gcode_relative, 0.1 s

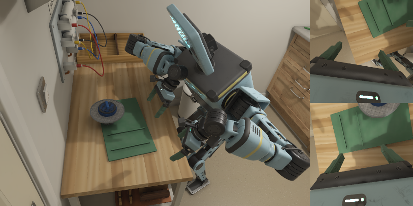R 440 17 954, 45 -10 -89, -21 -98 0, 110. L 488 279 982, 32 -38 -87, -76 -65 0, 110. Base. Camera 905 688 1701, -43 -61 -66, -86 51 9

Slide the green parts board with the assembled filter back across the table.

M2
